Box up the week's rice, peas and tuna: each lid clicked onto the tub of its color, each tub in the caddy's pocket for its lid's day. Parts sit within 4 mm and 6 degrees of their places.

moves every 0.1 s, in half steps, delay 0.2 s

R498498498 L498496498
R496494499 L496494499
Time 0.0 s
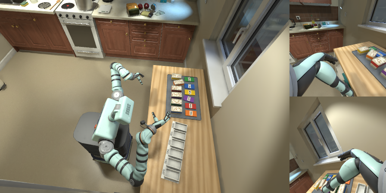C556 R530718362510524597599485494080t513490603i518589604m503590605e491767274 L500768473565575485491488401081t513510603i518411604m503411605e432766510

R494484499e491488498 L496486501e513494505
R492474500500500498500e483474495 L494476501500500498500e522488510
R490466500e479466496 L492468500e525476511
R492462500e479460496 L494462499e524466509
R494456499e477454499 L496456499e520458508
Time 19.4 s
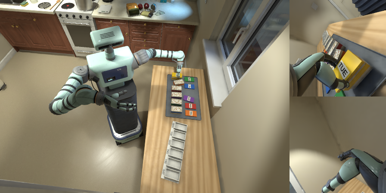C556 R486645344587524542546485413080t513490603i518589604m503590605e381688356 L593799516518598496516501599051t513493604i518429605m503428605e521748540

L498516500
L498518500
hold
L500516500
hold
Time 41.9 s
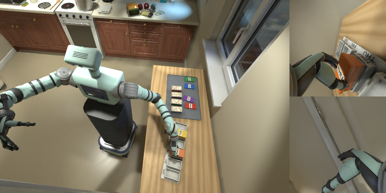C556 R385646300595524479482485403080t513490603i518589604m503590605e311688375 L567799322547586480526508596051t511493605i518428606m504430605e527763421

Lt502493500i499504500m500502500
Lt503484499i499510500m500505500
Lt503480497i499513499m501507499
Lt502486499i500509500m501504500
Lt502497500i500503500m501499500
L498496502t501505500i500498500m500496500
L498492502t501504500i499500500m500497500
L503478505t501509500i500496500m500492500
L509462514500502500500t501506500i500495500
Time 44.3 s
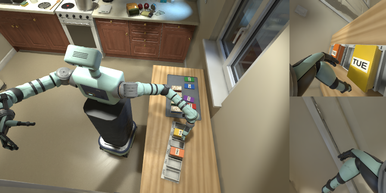C556 R385645301595524479482485403080t513490603i518589604m503590605e311688375 L586793349524595482561499580066t513500605i518421605m503422605e543741426

B486506520
B476510534
B467513547
B460515557
B454517565
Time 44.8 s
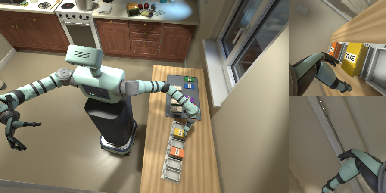C556 R395646302596524485488485402080t513490603i518589604m503590605e318688373 L593792363526595484556499583066t513500605i518421605m503422605e546741438

B450518570
B449518572
L494492499500500500500 B450518571
B453517566
B458516559
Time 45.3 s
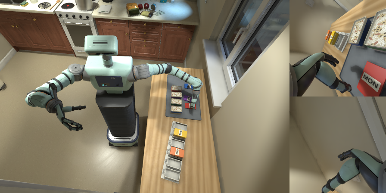C556 R441645323597525509513485402080t513490603i518589604m503590605e347688371 L617793431528595490533500594066t513500605i518421605m503422605e552741491

B466513549
L497496496 B475510536
B484506522
B494503509
hold
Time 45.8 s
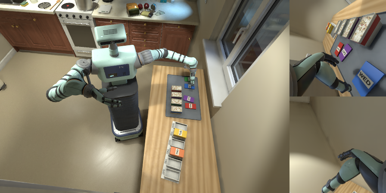C556 R473645349593525528532484407080t513490603i518589604m503590605e371688375 L623793490529595496513500599066t513500605i518421605m503422605e547741534

hold
hold
hold
R498494511
hold
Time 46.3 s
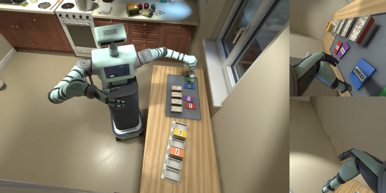C556 R475646348592524530534485407080t513490603i518589604m503590605e373688376 L623793492530595497512499599066t513500605i518421605m503422605e547741537

hold
hold
hold
L496512499
L496530499
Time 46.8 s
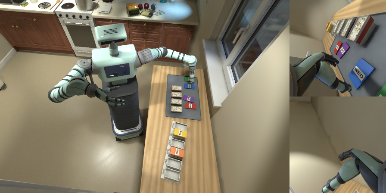C556 R475645349592524529534485407080t513490603i518589604m503590605e373688376 L623793493530595497512500599066t513500605i518421605m503422605e547741537

L496550499
L498562500
L498552500
L498532502
L496516501
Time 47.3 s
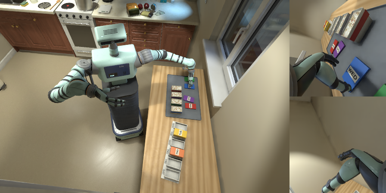C556 R475645349592524529534485407080t513490603i518589604m503590605e373688376 L623804492529596497512500599066t513500605i518421605m503422605e547747533

L496506501
hold
hold
hold
L498508502500498500500
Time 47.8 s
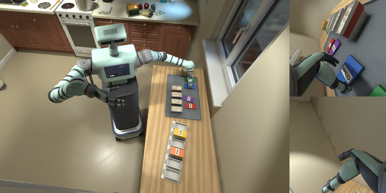C556 R474645349592524529534485407080t513490603i518589604m503590605e373688376 L623809492529596497512500599066t513500605i518421605m503422605e547750531

L499516504
L496520503
L496520503t500498500i500502500m500503500
L498516500t500492500i500508500m500509500
L498512500t500488500i500512500m500512500
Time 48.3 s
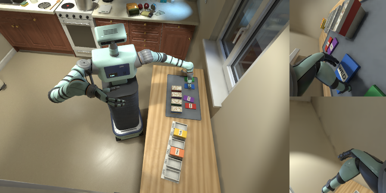C556 R475645349592524530534485407080t513490603i518589604m503590605e373688376 L623814493529596497511500599066t513500605i518421605m503422605e546752529

L498506502t500489500i500511500m500510500
Lt500496500i500504500m500501500
L501506504t500482499i500511500m501506499
Lt501469494i500520498m501511497
Lt502466492i500523497m501514497
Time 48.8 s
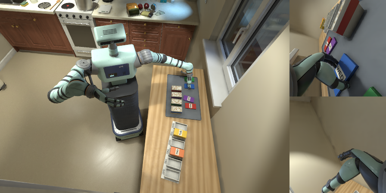C556 R474646349592524530534485407080t513490603i518589604m503590605e373688376 L623815492530595496511500599055t513494605i517427605m503428606e547753528

L501502504t502466491i500526496m500517496
L500480502m500518497
L497456496
L489432484t502465491i500524496m501516497
L478420470
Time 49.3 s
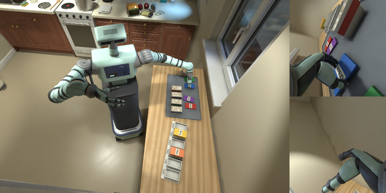C556 R475646349592524530534485407080t513490603i518589604m503590605e373688376 L623813493529596497511500599051t513493605i517429605m503429605e547752529

L465426450
L455440432500500500500
L451458420
L448472415
L445482411498500500500
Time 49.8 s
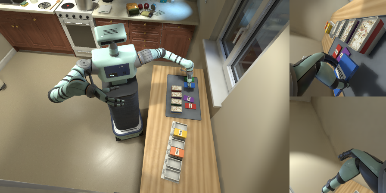C556 R474645349592524530534485407080t513490603i518589604m503590605e373688376 L615795480530595498510498599051t513493605i517429605m504429605e544744537

L443488410
L443494410
L443496410e517522472
L443496410e517528464
L443496410e518530458
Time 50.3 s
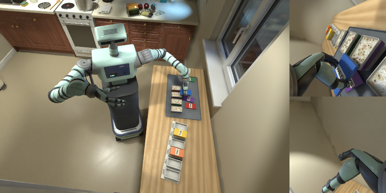C556 R475646349592524529534485407080t513490603i518589604m503590605e373688376 L600793455530595498510499599051t513493605i517429605m504429605e546744536

L443498412e521532451
L446500413500498500500e519536445
L448500417e516538440
L451498422
L462500442
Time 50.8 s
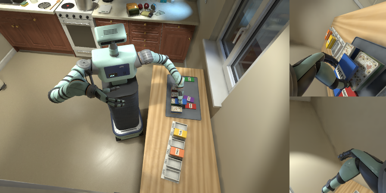C556 R475646349592524529534485407080t513490603i518589604m503590605e373688376 L586793429531595499509499600051t513493605i517429605m504429605e551753523

L474500464
L484500483
L493500493
hold
L498498500
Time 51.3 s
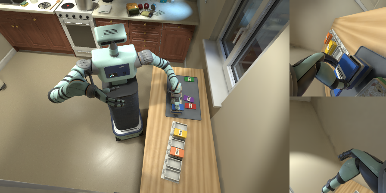C556 R475646349592524530534485407080t513490603i518589604m503590605e373688376 L579794417530595498509499600051t513493605i517429605m504429605e553759512

hold
hold
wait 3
L499498504
hold
hold
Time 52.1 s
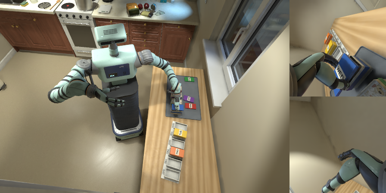C556 R475646349592524530534485407080t513490603i518589604m503590605e373688376 L578794417530595498509499600051t513493605i517429605m504429605e553760512

hold
L494502501498504502500
L492508502497506505500
L494512501
L496512501
L498512502
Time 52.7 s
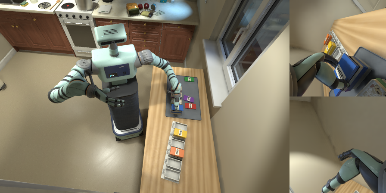C556 R475646349592524530534485407080t513490603i518589604m503590605e373688376 L578796417529596496512500599051t513493605i517429605m504429605e553759512

L498512502
L498514502
L498514502
L498514502
L498518502
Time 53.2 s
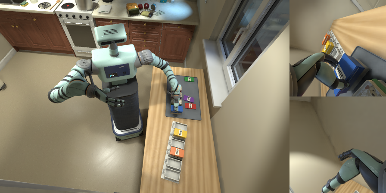C556 R475646349592524530534485407080t513490603i518589604m503590605e373688376 L578800417528596496512501599051t513493605i517429605m504429605e551761512

L500518502
hold
hold
L502484500e504498499
L501454496
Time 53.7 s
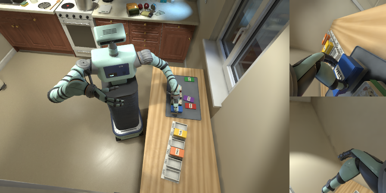C556 R474645349592524530534485407080t513490603i518589604m503590605e373688376 L577801417529596495512501599051t511493604i516430605m503429605e551762512

L500430478500504500500
L494420460500506500500
L492428438500506500500
L490442420500506500500e542490416
L491458408500508500500e531500402
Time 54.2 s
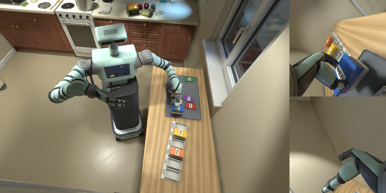C556 R475646349592524530534485407080t513490603i518589604m503590605e373688376 L578789412528596496514500599051t513494604i517430605m504429605e558757508

L492472400498508500500
L491482398498506500500
L490488400498506498500
L489492398498508498500
L489494398498508500500t502463491m500514497e483500395
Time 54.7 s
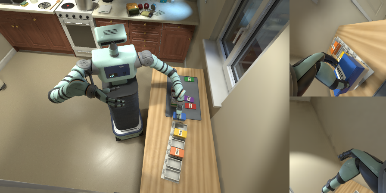C556 R475646349592524529534485407080t513490603i518589604m503590605e373688376 L576780386527596494520500598051t513494604i517430605m504429605e566756482

L487496398498508500500
L487498398498508498500
L491498404498508498500
L490498412498506498500
L491498435498504498500
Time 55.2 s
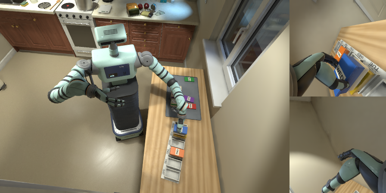C556 R475645349592524529534485407080t513490603i518589604m503590605e373688376 L574780358527596492527500596051t513494604i517430605m504429605e563754453

L494498460
L494498481
L496498493
hold
L498496500
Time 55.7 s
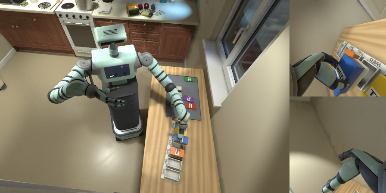C556 R474646349592524530534485407080t513490603i518589604m503590605e373688376 L573780341527596491530500595051t513494604i517430605m504429605e557749438

hold
Lt501463491
hold
L496498503
L494510501500498500500
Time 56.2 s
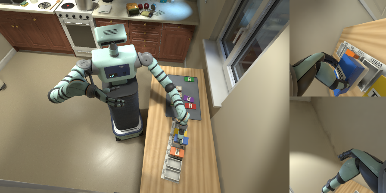C556 R475646349592524530534485407080t513490603i518589604m503590605e373688376 L573781341527596491530501595051t512494604i517430605m504429605e557749438

L494526501500498502500
L494544501500498502500
L496554503
L498546502
L498532502
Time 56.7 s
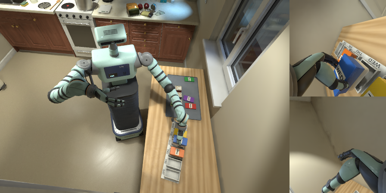C556 R474645349592524529534485407080t513490603i518589604m503590605e373688376 L572787340526596492529501596051t511493604i517430605m504429605e555751437

L496524503
L497522505t502471495i500517498m500511498
L498514502t500490500i500506500m500504500
L498506502t500501500i500499500m500499500
L498504502t500501500
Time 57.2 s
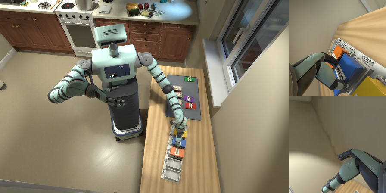C556 R475645349592524530534485407080t513490603i518589604m503590605e373688376 L572798340526596492529500596052t511494604i517430605m504429605e553753437

Li500499500m500499500
Lt502492500i500504500m500503500
Lt503482499i500511499m500506499
Lt502482499
L498494502t500495500i500502500m500501500
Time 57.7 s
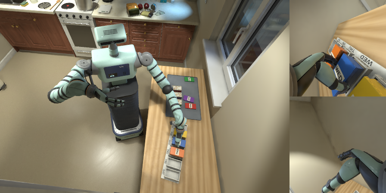C556 R474646349592524530534485407080t513490603i518589604m503590605e373688376 L572800340526596492529501596055t511496604i517429605m504428605e552753437

Lt499502500i500498500m500498500
Lt499503500i500497500m500497500
L498490502t499500500i499500500m500501500
L499476506t499500500i499500500m500500501
L503462516t500503500i500497500m500497500
L516462540
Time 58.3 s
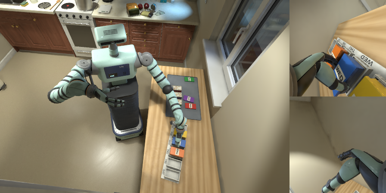C556 R474646349592524530534485407080t513490603i518589604m503590605e373688376 L572799341526596492529501596057t511497604i517428605m504427605e552753437

L530468565500498500500t501501500i501496500m500496499
L540484584502496500500m500498500
L544500595502494500500t501499500
L545506599500494500500t501500500e524514587
L547508599500494500500t501500500e518510586
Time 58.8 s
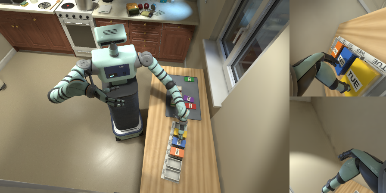C556 R474645349592524530534485407080t513490603i518589604m503590605e373688376 L580792356527596492527500596063t511499604i518423605m504423605e560755450

L546508597502494500500
L544508597502494500500
L544508597500494498500
L544506597500494498500
L545506599502496500500
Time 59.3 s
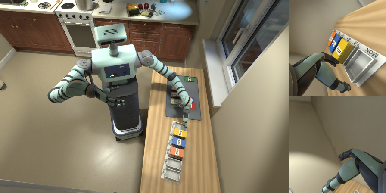C556 R475646349592524530534485407080t513490603i518589604m503590605e373688376 L592795383528596494521500598063t512499604i518423605m504423605e565756475

L544506597502496500500e498490572
L544506595500494498500
L544508595502494498500
L544506595502494500500
L542510596500494500500
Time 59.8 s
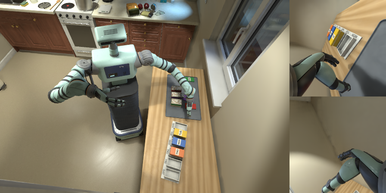C556 R475646349592524530534485407080t513490603i518589604m503590605e373688376 L605798409529595495516500599063t512499604i518423605m504423605e565754497

L538524588500494498500
L533536573502494498500
L522538547
L509532523
L500520508
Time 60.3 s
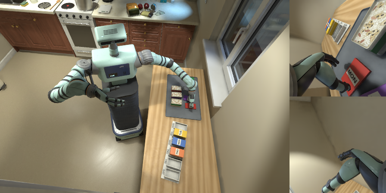C556 R475645349592524530534485407080t513490603i518589604m503590605e373688376 L616805432530595497511500599063t512499604i518423605m504423605e561751511

L498508502
L498500500
hold
hold
hold
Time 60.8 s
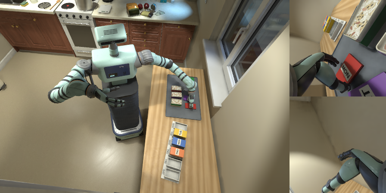C556 R475646349592524530534485407080t513490603i518589604m503590605e373688376 L616809434530595497511499599063t512499604i518423605m504423605e560753511

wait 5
L496502499
L493506497
L493508497
L496508499
L498514500
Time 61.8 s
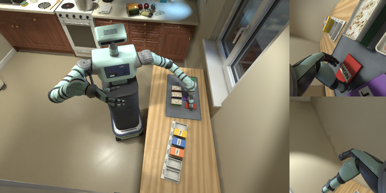C556 R475645349592524530534485407080t513490603i518589604m503590605e373688376 L616810433530595497511499599063t512499604i518423605m504423605e560754510

L498518502t500497500i500504500m500503500
L496518503t500491500i500509500m500508500
L496514503t500488500i500512500m500512500
L498508502t501491500i500506500m500502499
Lt502479498i500514500m500505499
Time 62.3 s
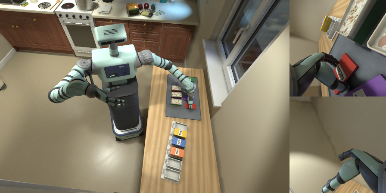C556 R475646349592524530534485407080t513490603i518589604m503590605e373688376 L616815433530595497511500599057t512496604i518426605m504426605e559756508

Lt503466493i500522497m500510498
Lt502465492i500524497m500512498
Lt502465491i501527496m500515498
L501504504m500515497
L501486506e501496504
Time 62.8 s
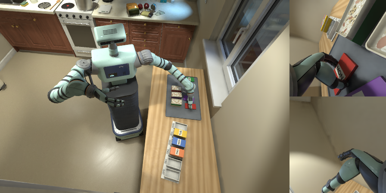C556 R474646349592524530534485407080t513490603i518589604m503590605e373688376 L615815432530595496511501599052t513491604i516427605m503427605e558757508

L497460507e505486515
L492432510
L484418522
L472418534t503463490i499525495
L463426548500498500500
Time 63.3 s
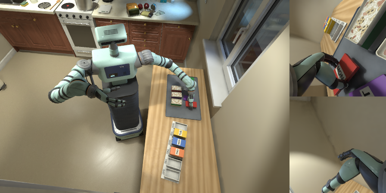C556 R475646349592524530534485407080t513490603i518589604m503590605e373688376 L615805434530595497511499599052t512492605i519429605m504428605e559753512

L456444562
L447462572
L445478579500498502500e441482571
L443488581
L441496583
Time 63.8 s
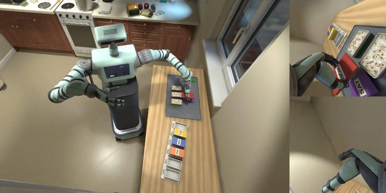C556 R475645349592524530534485407080t513490603i518589604m503590605e373688376 L603790450531595498510499600051t512492605i518429605m504428605e554742531

L441500583500498500500
L444504577e415498546
L450508567e414518528
L465510548t505463490m500513498e428532508
L479510529e450534496
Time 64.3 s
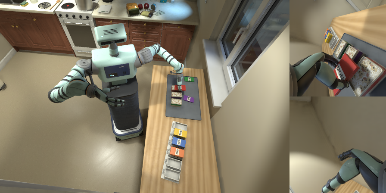C556 R474646349592524530534485407080t513490603i518589604m503590605e373688376 L588791471531595498508499600051t512492605i518429605m504428605e532739547

L491510514
L497506505
L498502500
hold
hold
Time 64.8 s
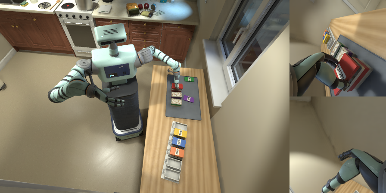C556 R474646349592524530534485407080t513490603i518589604m503590605e373688376 L585794477530595498508499600051t513492605i518429605m504428605e521745547

L498496502
L498498502
L500506502499500504500
L502514502497500507500
L502514502
L500512500
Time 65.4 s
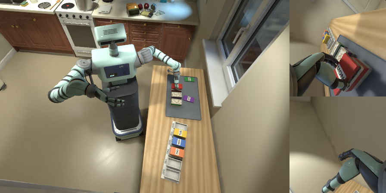C556 R474645349592524530534485407080t513490603i518589604m503590605e373688376 L584795477529596498508500600051t513492605i518429605m504428605e521746547

L498512500
L498512500
L498514500
L498514502
L498514502
